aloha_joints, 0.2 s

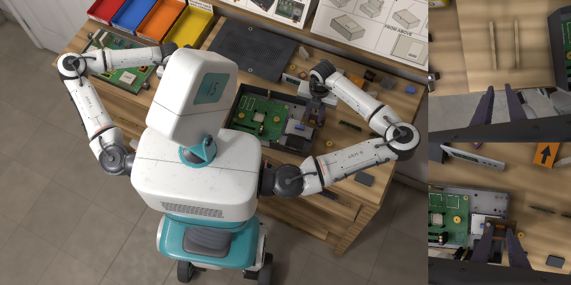R joints 112 67 -111 117 -83 86 60, 393 -309 115, -1 0 -100, -21 -98 1, 29. L joints 112 40 -114 111 -77 76 51, 421 169 107, 0 0 -100, -25 -97 0, 26. Torso joints 377. Base. Camera -377 -226 1448, 42 17 -89, 17 -98 -10
[1.949, 0.701, -1.985, 1.934, -1.351, 1.325, 0.890, 0.20, 1.953, 1.165, -1.944, 2.043, -1.444, 1.496, 1.056, 0.23, 0.377, 0.000, 0.000, 0.000]

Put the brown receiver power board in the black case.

[1.948, 0.702, -1.985, 1.933, -1.350, 1.325, 0.889, 0.20, 1.893, 1.027, -1.925, 1.913, -1.441, 1.444, 1.028, 0.00, 0.377, 0.000, 0.000, 0.000]
